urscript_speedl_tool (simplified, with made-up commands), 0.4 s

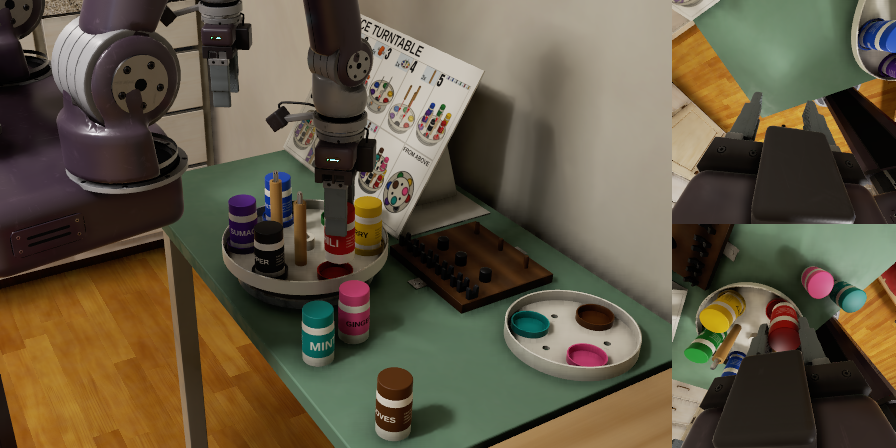R 8 558 1028, 0 100 -1, -19 0 -98, 41. L -182 503 1368, 0 100 0, -8 0 -100, 60. Base. Camera 704, 0 48 88, 100 0 0

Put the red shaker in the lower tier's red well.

right: speedl(in_tool([-0.018, -0.026, 0.029, 0.00, 0.00, 0.00]), a=5)
right: rq_move(161)
left: speedl(in_tool([-0.001, -0.001, 0.000, 0.00, 0.00, 0.00]), a=5)
left: rq_move(93)
set_base([0.000, 0.000, 0.000])
